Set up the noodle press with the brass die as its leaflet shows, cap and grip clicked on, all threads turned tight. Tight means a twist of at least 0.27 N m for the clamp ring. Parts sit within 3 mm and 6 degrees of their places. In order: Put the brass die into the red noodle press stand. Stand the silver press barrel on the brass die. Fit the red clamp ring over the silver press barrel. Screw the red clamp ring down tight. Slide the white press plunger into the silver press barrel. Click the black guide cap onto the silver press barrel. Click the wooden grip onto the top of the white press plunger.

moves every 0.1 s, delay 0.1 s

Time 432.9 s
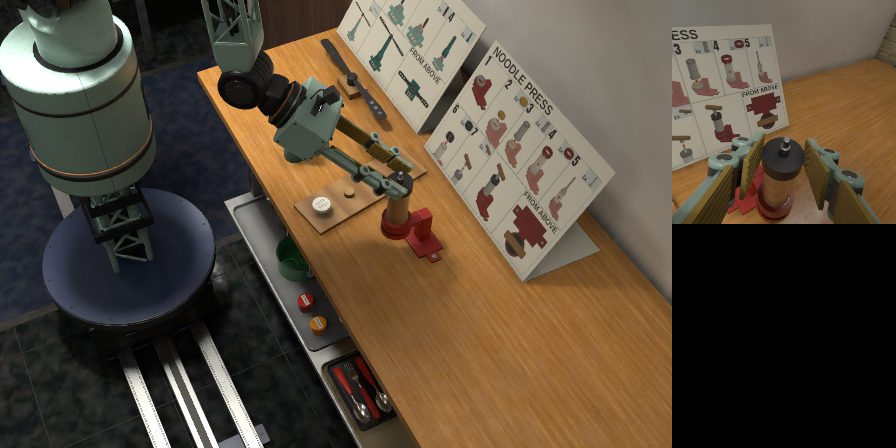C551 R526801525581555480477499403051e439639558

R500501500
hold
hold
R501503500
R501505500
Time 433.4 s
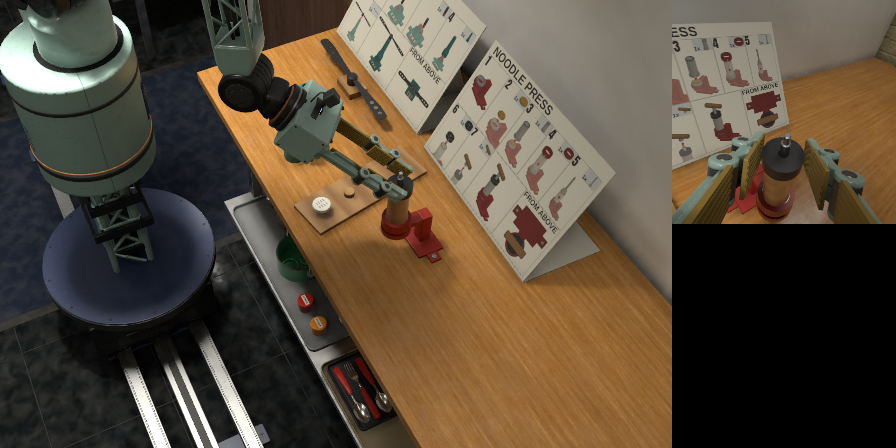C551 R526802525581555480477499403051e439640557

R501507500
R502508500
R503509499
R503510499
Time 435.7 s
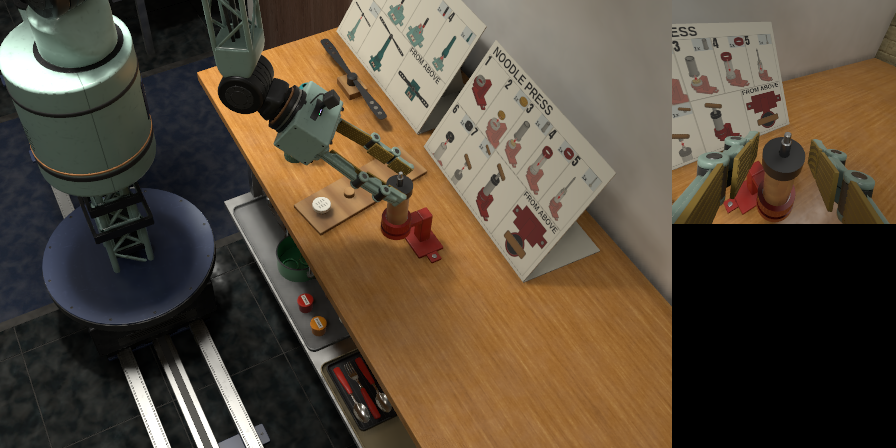C551 R526803525581555480477500403065e440641556

hold
R489489504
R478479510500500501539
R475482525499497503500
R482497538498494506500
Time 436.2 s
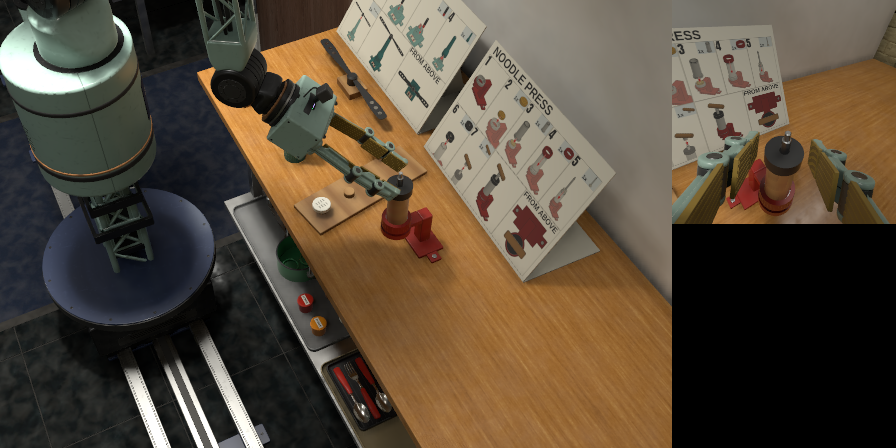C551 R521798527581555480476499403065e435636559

R491511545497491508500
R496518546497489510500
R501522545497487512500
R501521543496486513500
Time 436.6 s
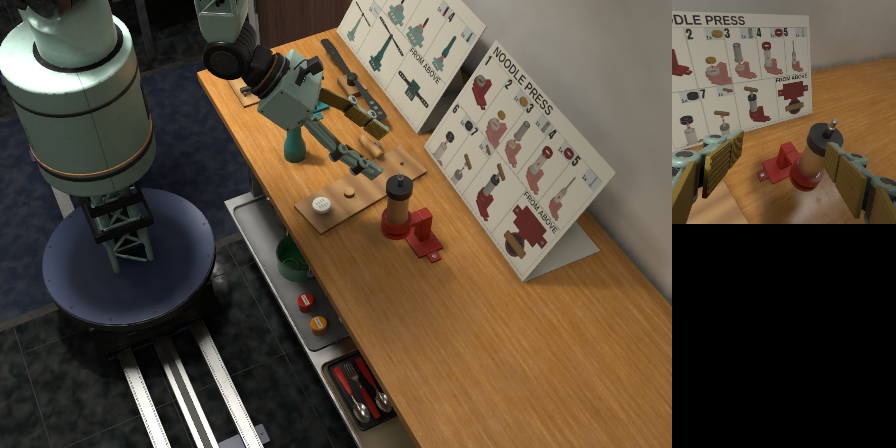C551 R516801545577563486488493401104e435631568

R499518540496486513500
R499518539497486513500
R499519537497486513500
R500519537497487513500
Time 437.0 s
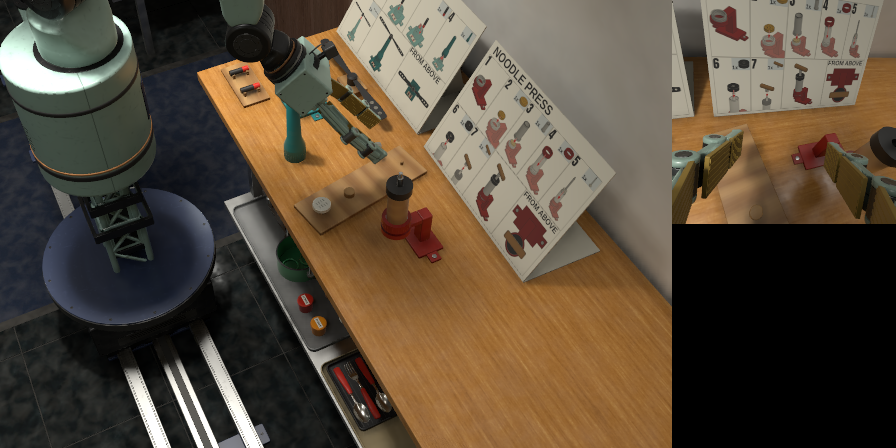C551 R516809562566575496510485402104e440630578

R499521537497487513500
R499522538497487512500
R499525539497487512500
R500527540497487512500
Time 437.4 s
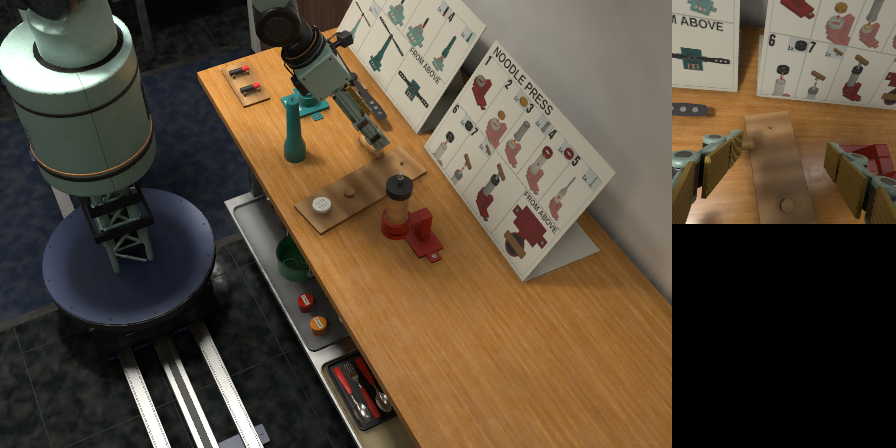C551 R515819578552585502531483407104e446631587

R500529536497489511500
R500531530498491509500
R502528519499494505500
R502522508500497502500
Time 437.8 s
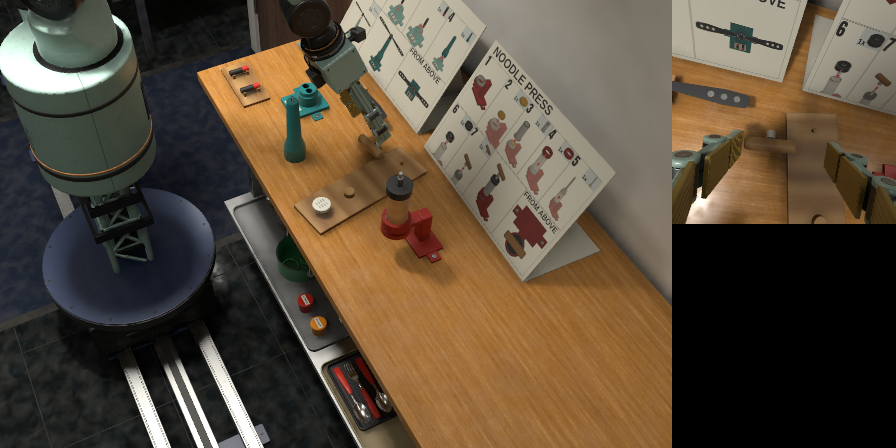C551 R515833595536593505550485415104e461640598

R501512502
hold
hold
R500499499500500500500
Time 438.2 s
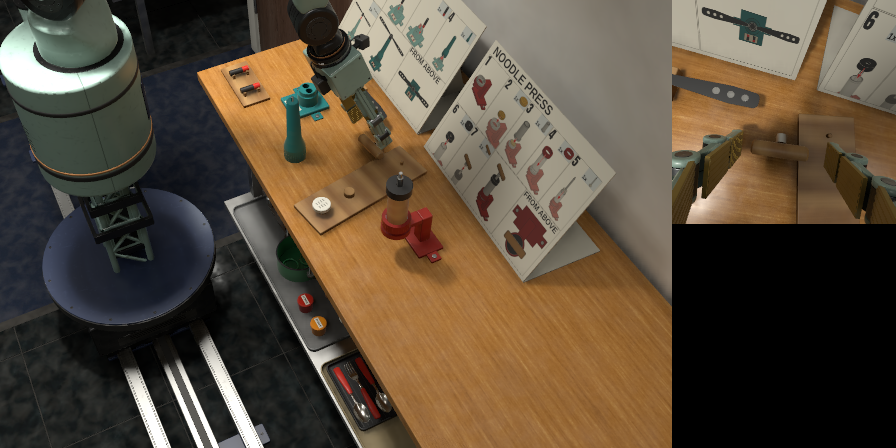C551 R516837596535593506551486415104e464643597

hold
R500501500
R501509501501500499500
R503517501501500497500
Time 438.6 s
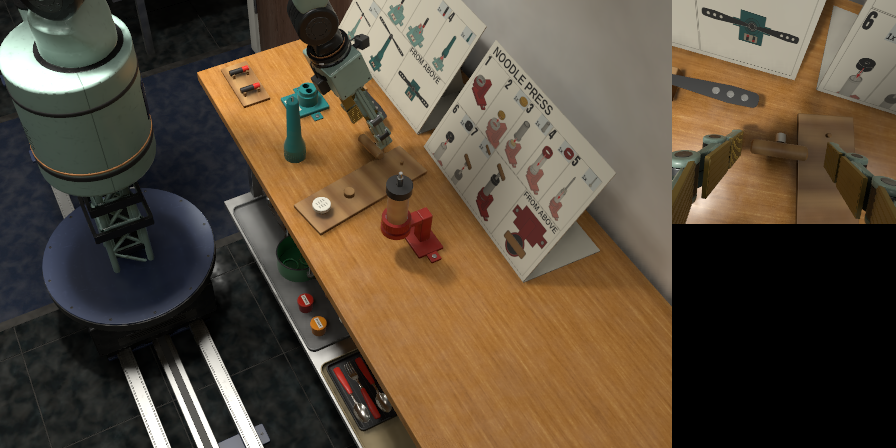C551 R516837596535593506551486415104e464643597

R504521500501500497500
R503520501
R502516501
R502511500
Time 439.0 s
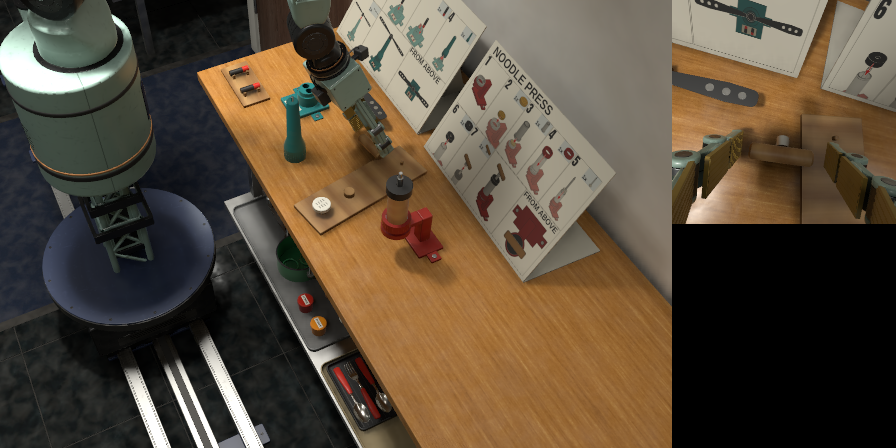C551 R517845596538592507551485415104e471650595

hold
hold
hold
R500500500500500500467
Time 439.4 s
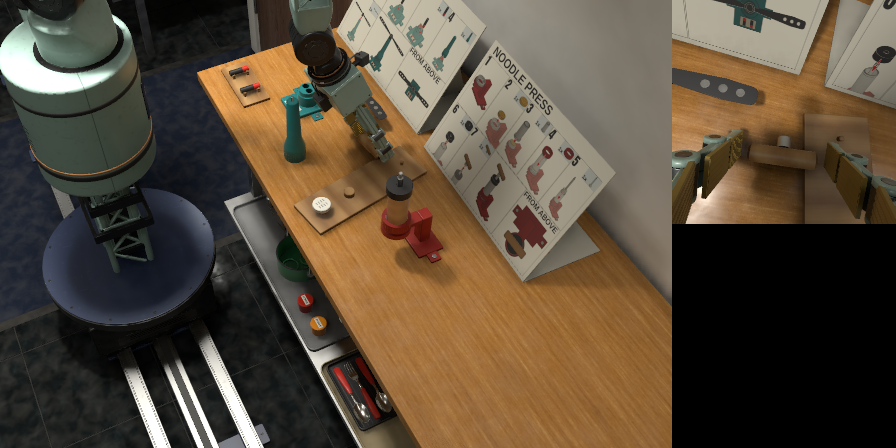C551 R518848596538592507551485415104e473653594

hold
hold
hold
hold
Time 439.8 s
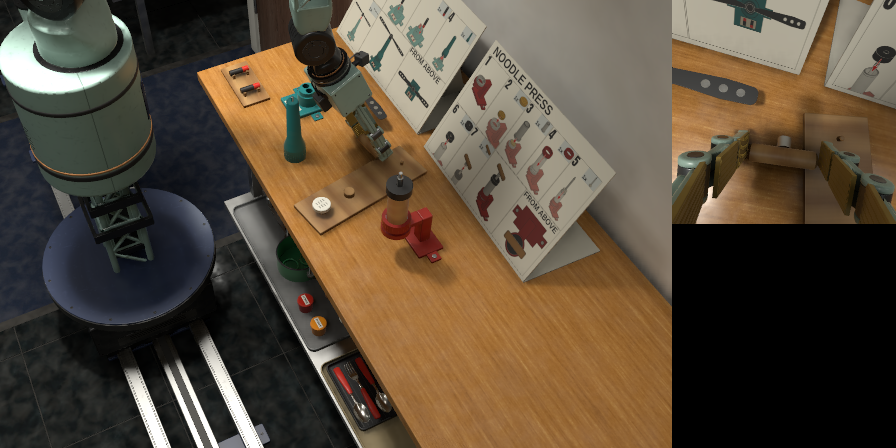C551 R518848596538592507551485415084e473653594

hold
hold
hold
R500488498
R501475494498497499500
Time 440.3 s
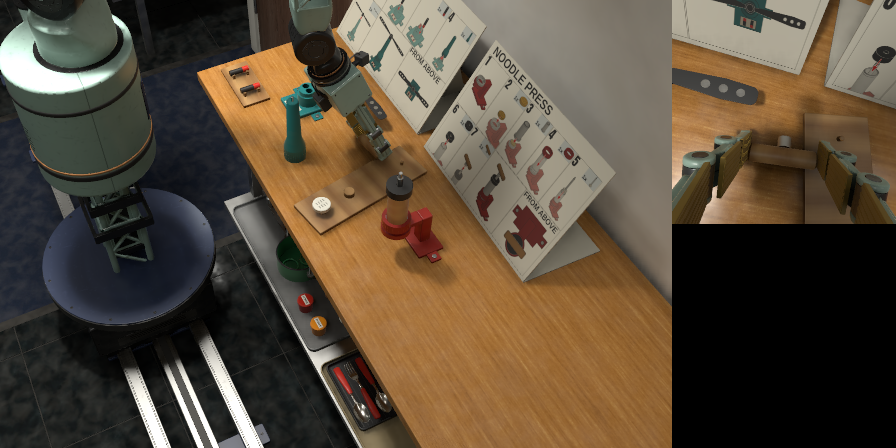C551 R518848596538592507551485415084e473653594

R500466484493489497500
R502464474487481495500
R502465470484477494500
R502468472483476493500
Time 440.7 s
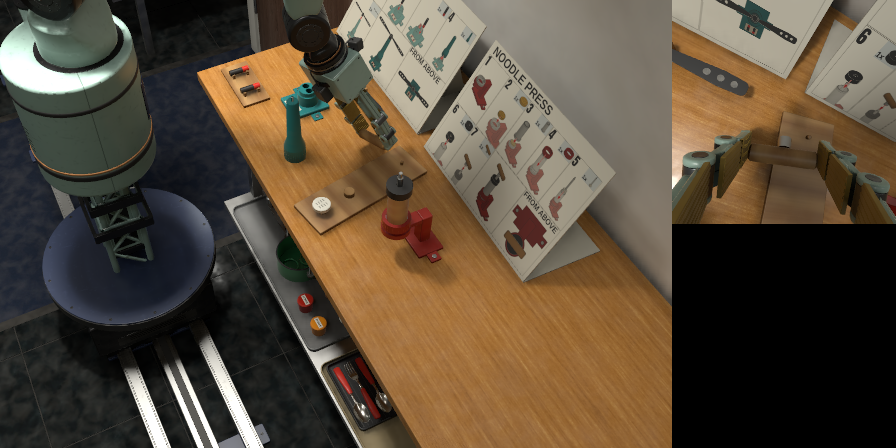C551 R518833588542590503566471431084e462642593

R503472474482475492500
R502471474481474492500
R503471474480472492500
R502471474479470491500
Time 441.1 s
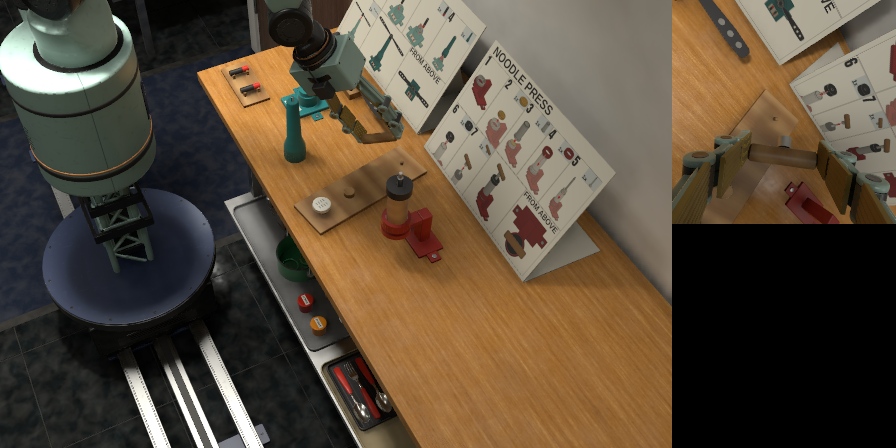C551 R519820577553585498581449472084e451634589

R502471475479470491500
R502471476479469491500
R503473476479469491500
R503473476480469490500
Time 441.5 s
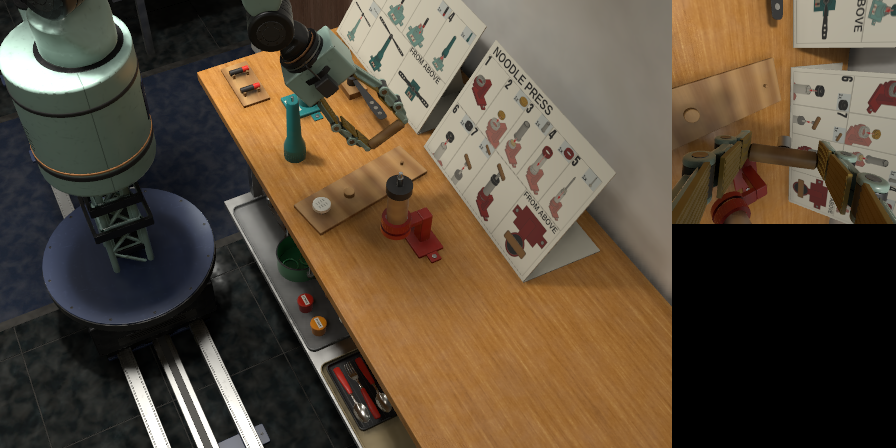C551 R520807566563577500574439529084e440629582

R502473476480469490500
R502473476480469491500
R502472475480470491500
R502472474480470491500
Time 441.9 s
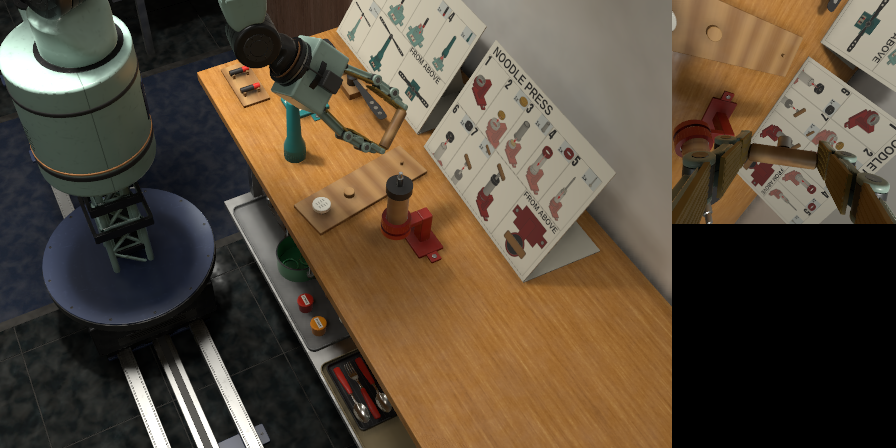C551 R521795555571569509541448575084e430626573

R502474471480469491500
R503477466480469491500
R503481460481469491500
R503487455481470491500
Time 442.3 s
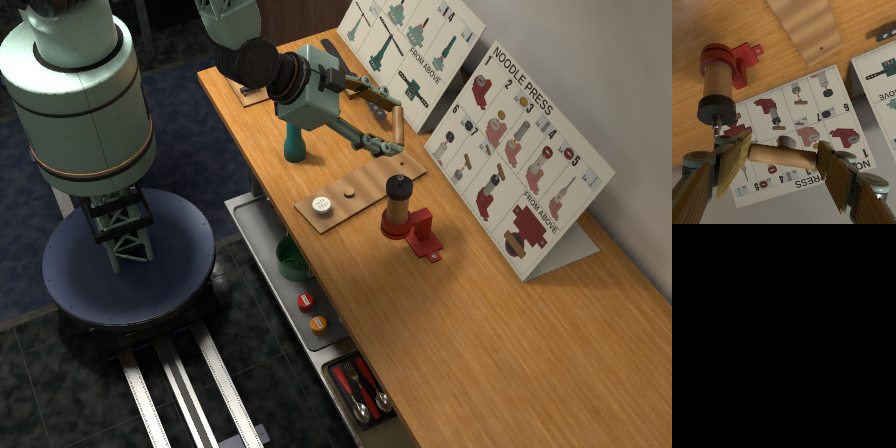C551 R522784542572565523493474596084e421625564

R504496455483475491500
R504504460487481493500
R503511474492489495500
R501514488495495497500
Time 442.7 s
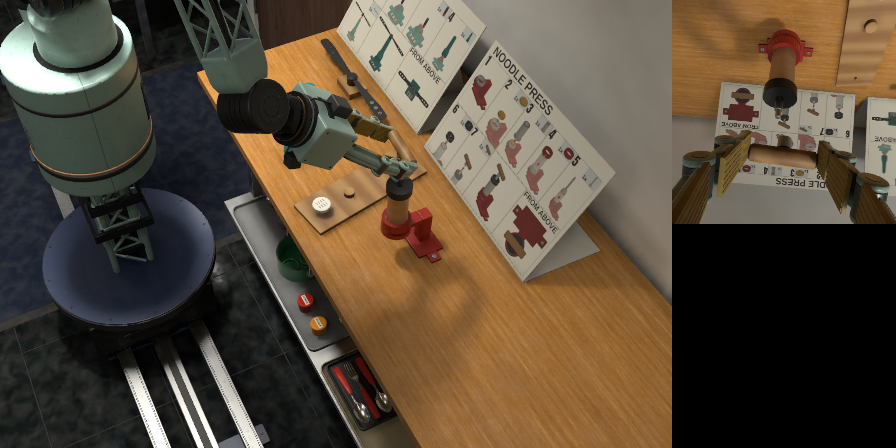C551 R524783524568564535457497590084e420633550

R501510497
hold
hold
hold
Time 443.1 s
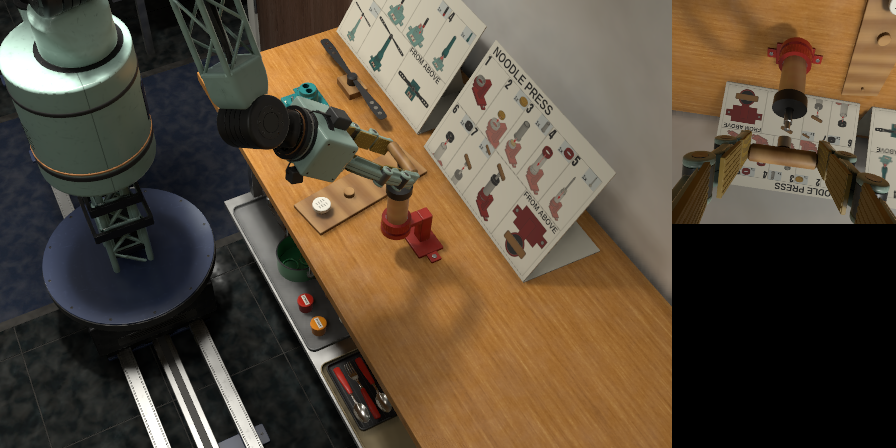C551 R524787522569564534455501589084e422636545

R500503501
R500507501
R500508500
R500507500
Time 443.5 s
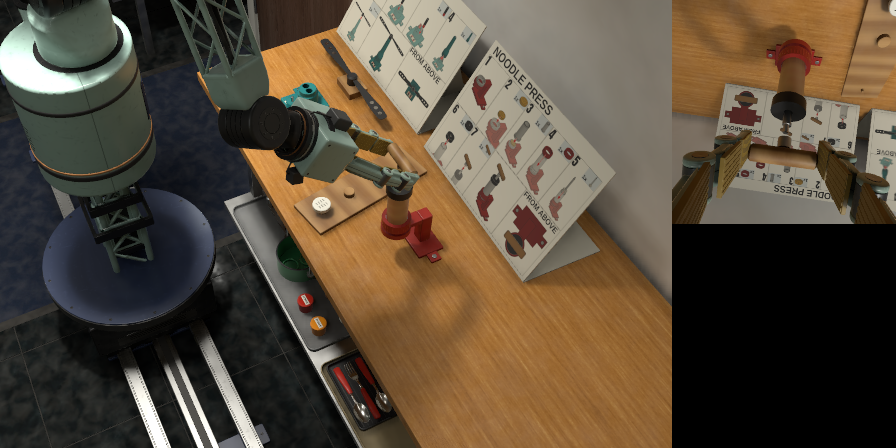C551 R524789522569564534455501589084e423637545

R499506500
R500506500
R500506500
R500505500
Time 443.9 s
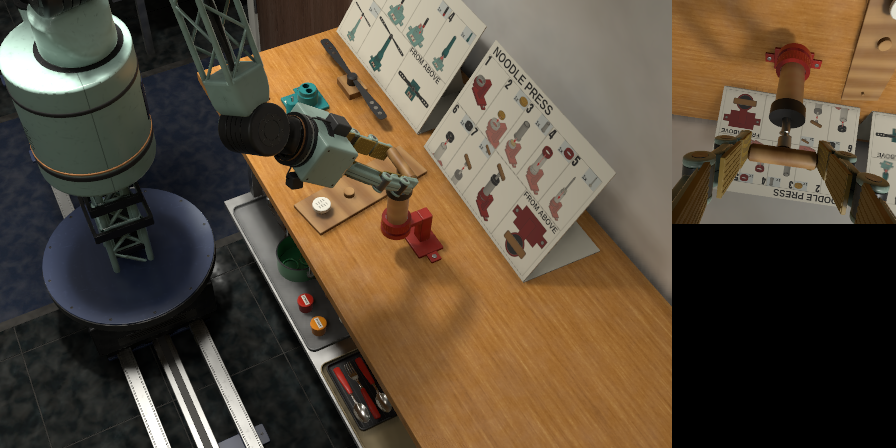C551 R524791522569564534455501589084e424638544

R500503500
hold
hold
hold
R501504500
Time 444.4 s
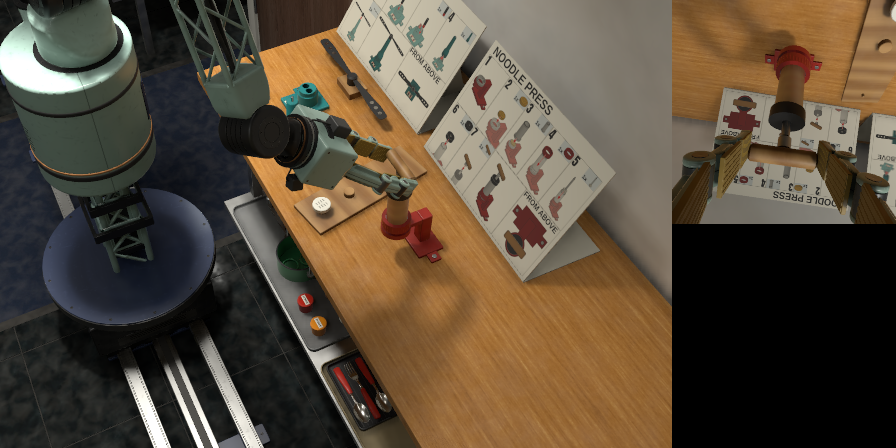C551 R523792522569564534455501589084e424639543

R502507501
R502509501
R501511501
R502512501
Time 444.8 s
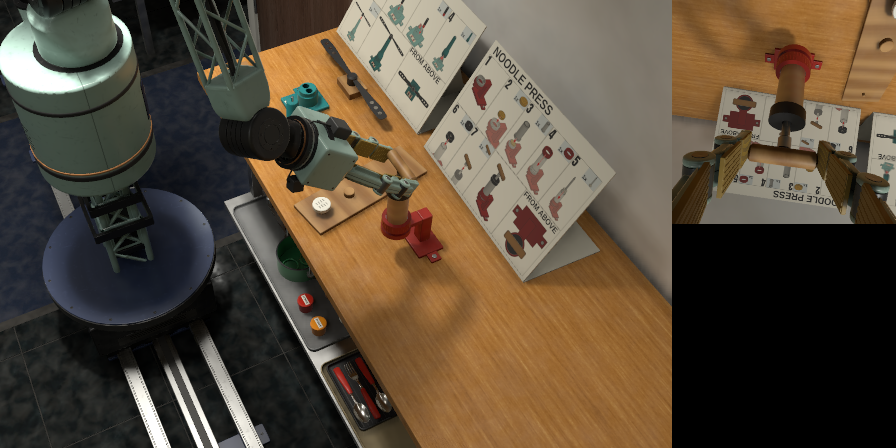C551 R524793522570563534455501589084e425640542

R502512501
hold
hold
hold
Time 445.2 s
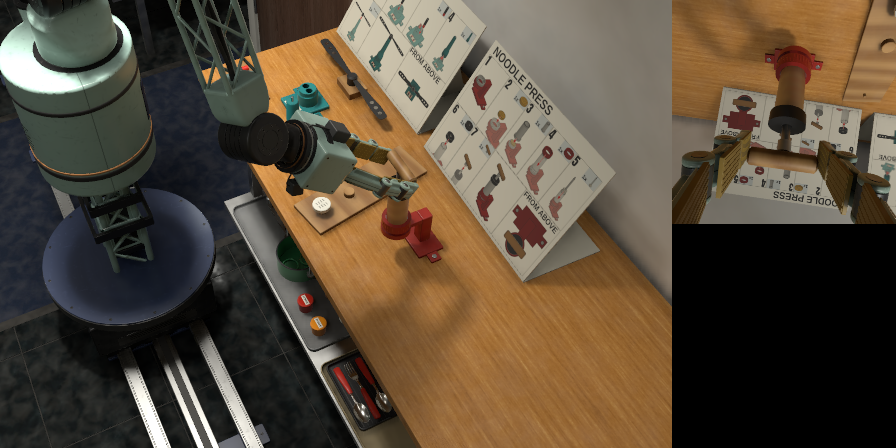C551 R524794522570562534455501589085e425641541

hold
R500504501
R500501500
R499499500
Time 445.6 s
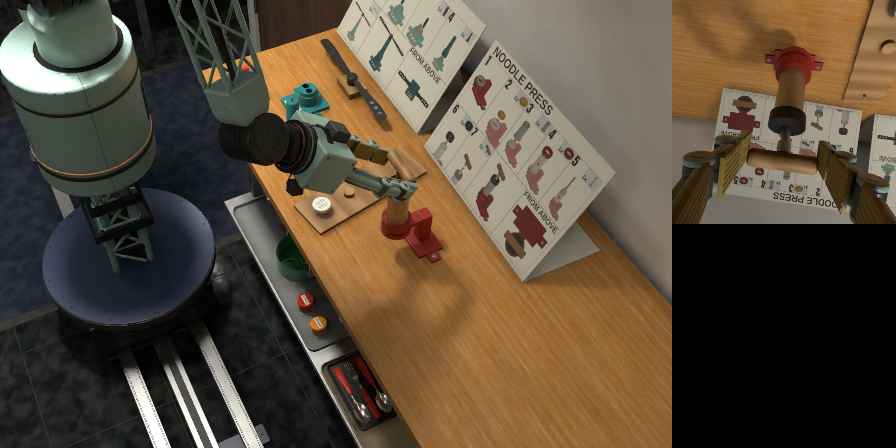C551 R524794522570563534455501589084e425641541

R499496500
R499495500
R500496500
R500498500
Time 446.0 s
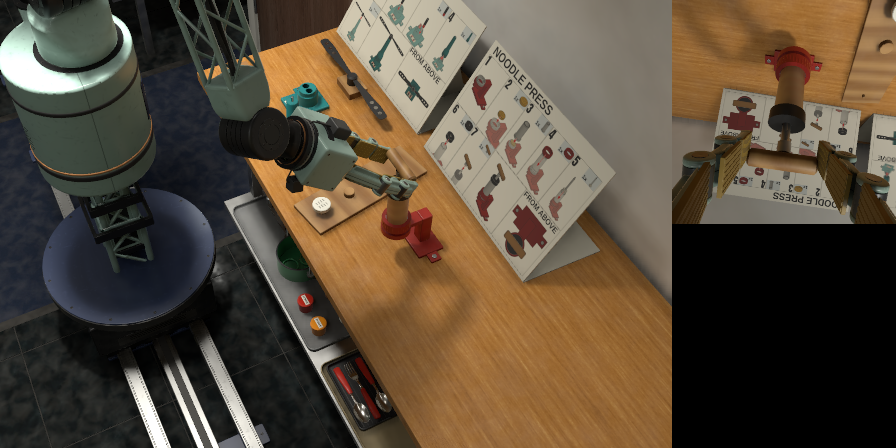C551 R524793522569564534455501589083e425640543

hold
hold
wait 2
R500501500
R500502500
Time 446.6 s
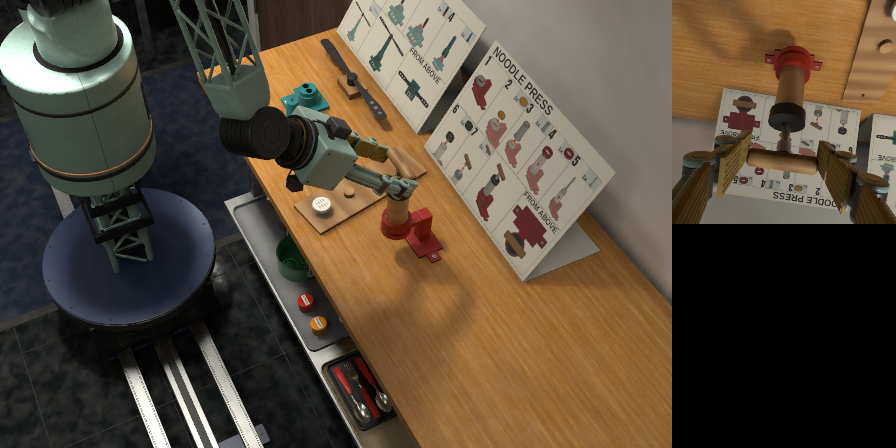C551 R524793522569564534455501589083e425639543

R500502500
R500502500
R500503500
R500503500500500500517
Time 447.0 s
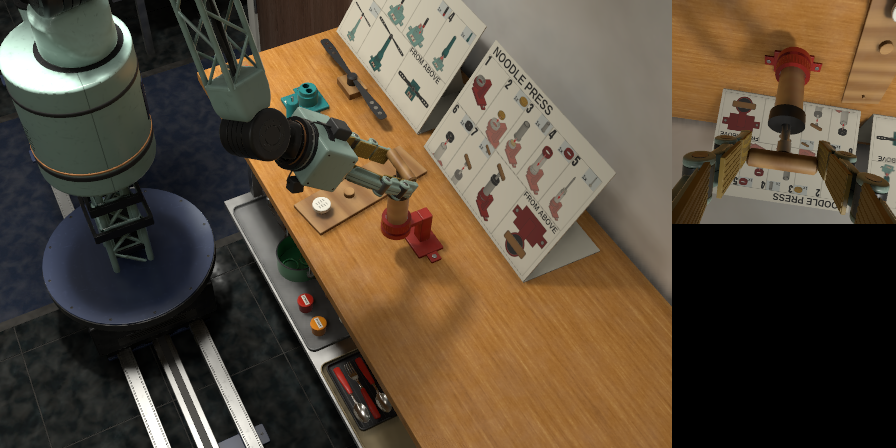C551 R524794522569564534455501589083e425640543

hold
hold
hold
hold
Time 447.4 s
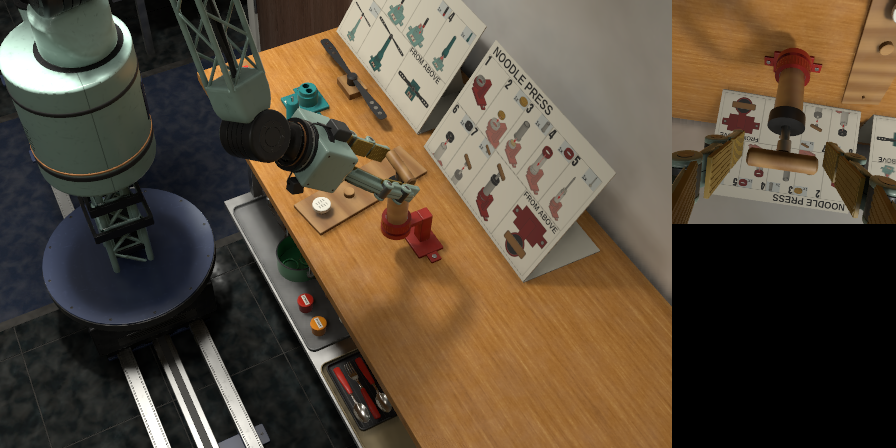C551 R524794522569564534455501589101e425640542

hold
R493487497
R486473493500500500539
R480463491
R481463491
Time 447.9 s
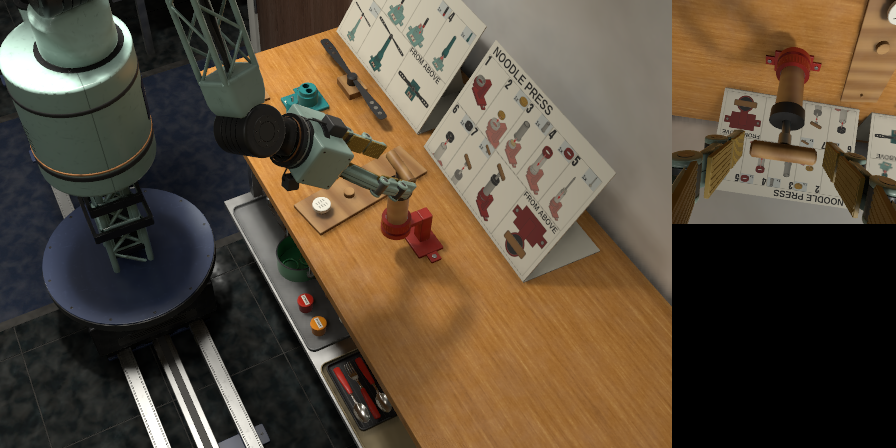C551 R521789521569564534456501590101e421637544

R482463491
R482464491
R486472493
R490480494
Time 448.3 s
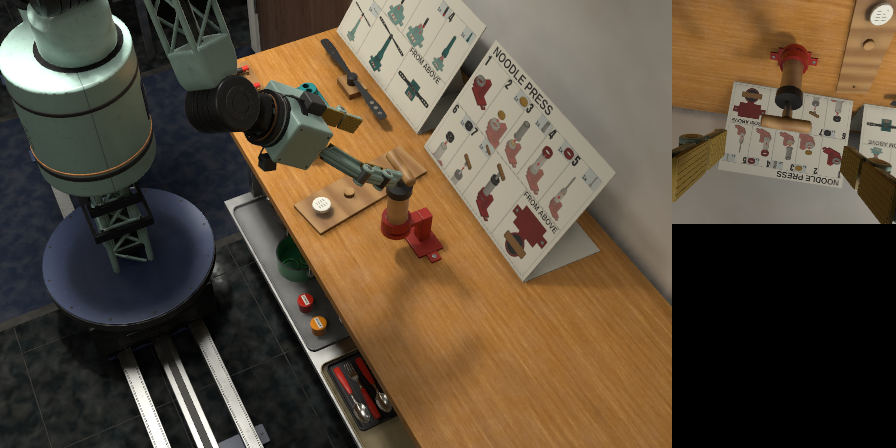C551 R512773517569564533456501590140e410628550

R496490497
hold
hold
hold
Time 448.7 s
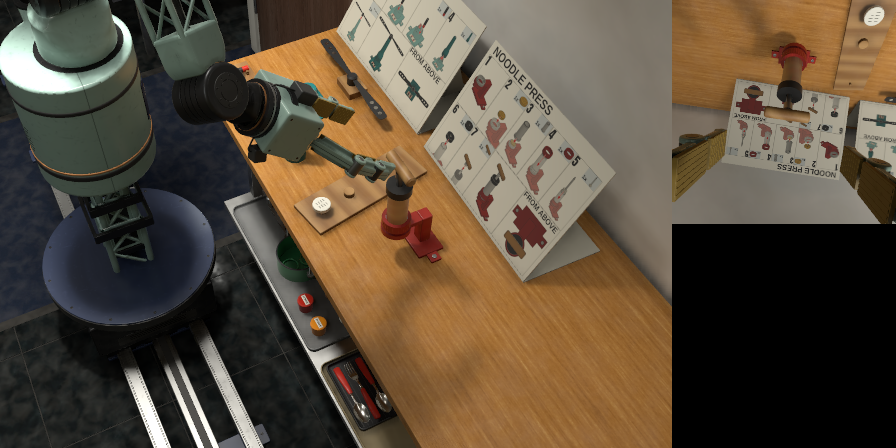C551 R510767515569564534455501589140e407625552

hold
hold
hold
hold
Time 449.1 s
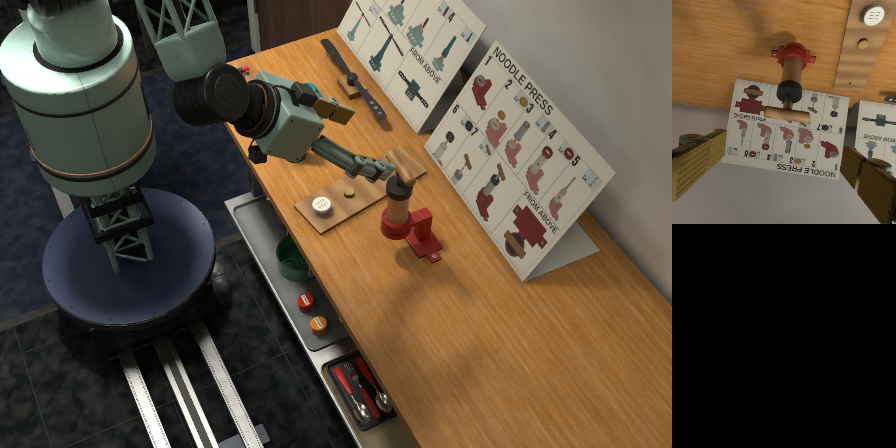C551 R510767515569564534455501589140e407625552

hold
hold
hold
hold
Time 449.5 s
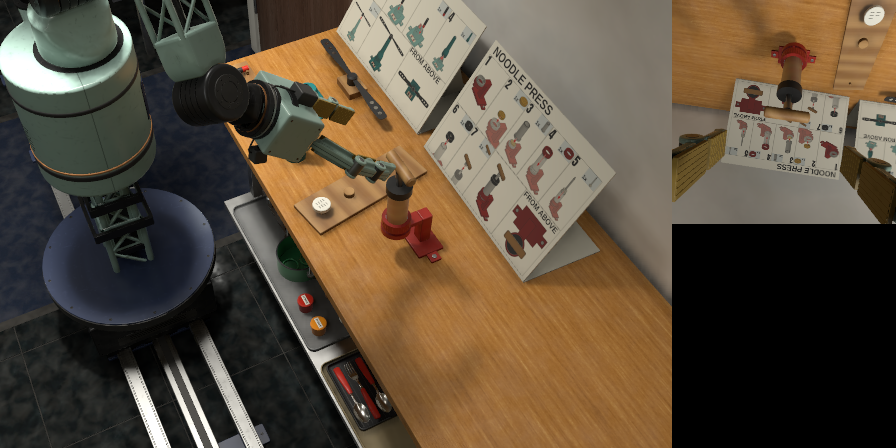C551 R510767515569564534455501589140e407625552

done
